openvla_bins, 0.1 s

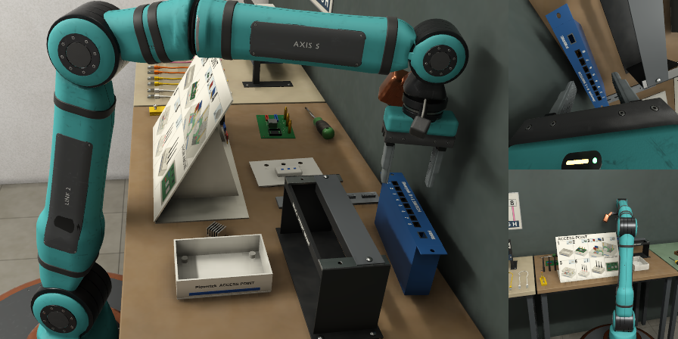R 265 13 947, -5 86 50, -99 -9 5, 66. Base. Camera 660, 5 -86 -51

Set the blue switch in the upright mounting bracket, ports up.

129 133 130 129 125 128 153 128 128 128
